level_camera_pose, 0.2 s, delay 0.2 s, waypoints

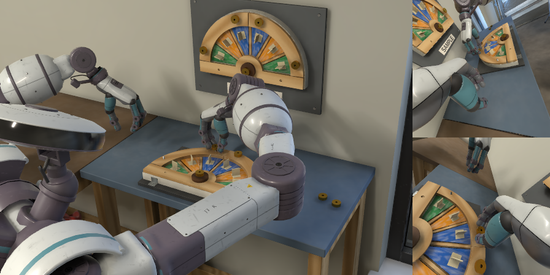R -11 847 1504, -2 100 1, -65 -2 76, 22, tips 21 37 153, 34 79 154, 9 79 154. L -302 806 1585, 0 100 1, -99 0 10, 32, tips 22 -32 154, 34 -84 155, 9 -84 155. Camera 1755, -2 48 88, 100 5 0
R497712626498600501435498576022t500500500i500500500m500500500 L425701646500600501401500510032t500500500i500500500m500500500

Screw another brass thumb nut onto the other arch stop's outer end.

R493711625498600502434497575025t500499500i500501500m500499500 L425701646500600500400500510032
